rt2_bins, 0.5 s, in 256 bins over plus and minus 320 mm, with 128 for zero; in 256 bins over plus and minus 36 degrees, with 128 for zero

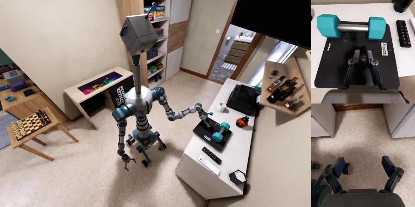R 247 -362 447, 73 6 -68, 9 -100 0, 96. L 601 420 878, 77 1 -63, 2 -100 0, 18. Base. Camera 662 -384 1789, -52 48 -71, 68 73 0

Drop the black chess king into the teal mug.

0 128 128 128 128 128 128 0 124 124 163 128 121 127 254 128 128 128
